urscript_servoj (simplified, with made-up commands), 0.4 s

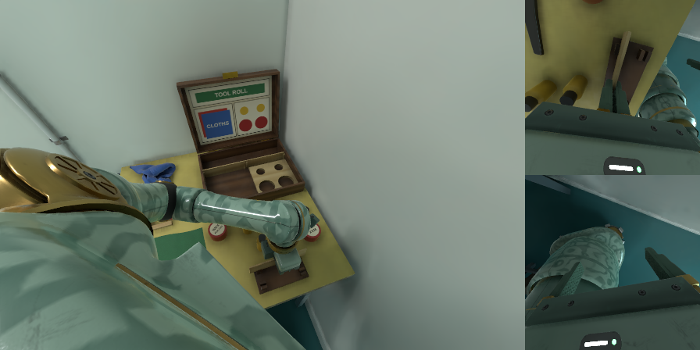R joints -23 -1 -8 98 18 -81 32, 186 -193 606, 0 0 -100, 0 -100 0, 110. L joints 27 36 -58 126 85 -130 84, 293 147 824, -1 0 -100, -52 -86 0, 3. Torso joints 353. Base. Head 41 49. Camera 119 52 1387, 50 43 -75, 66 -75 0
right: servoj([-0.4021, -0.0098, -0.1449, 1.7032, 0.3214, -1.4204, 0.5589])
right: rq_move(0)
left: servoj([0.4774, 0.6248, -1.0106, 2.2063, 1.4909, -2.2772, 1.4680])
left: rq_move(248)
set_torso([0.353])
set_base([0.000, 0.000, 0.0000])
set_head([0.7198, 0.8504])

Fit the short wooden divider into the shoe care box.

right: servoj([-0.4012, -0.0096, -0.1451, 1.7007, 0.3211, -1.4188, 0.5588])
left: servoj([0.6172, 0.6551, -1.0450, 2.3007, 1.7319, -2.4082, 1.6721])
left: rq_move(255)
set_base([0.000, 0.000, -0.0005])
